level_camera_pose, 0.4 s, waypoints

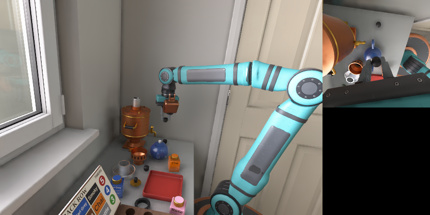R 51 355 945, 0 100 1, 98 0 18, 25. Camera 558, 2 30 95, 100 -8 0
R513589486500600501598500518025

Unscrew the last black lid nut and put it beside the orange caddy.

R533621469500600500578500563000
